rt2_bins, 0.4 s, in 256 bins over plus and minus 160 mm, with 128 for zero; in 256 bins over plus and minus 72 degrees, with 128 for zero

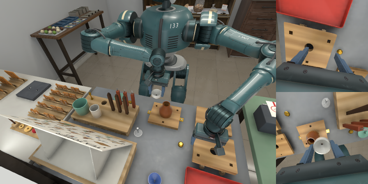R 336 30 902, 0 -1 -100, -2 -100 1, 53. L 505 285 805, 0 0 -100, -2 -100 0, 87. Base. Camera 851 144 1418, -66 -28 -69, -32 94 -7

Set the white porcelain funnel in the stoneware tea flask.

0 124 164 106 128 127 128 158 127 128 127 128 128 128 54 128 128 128
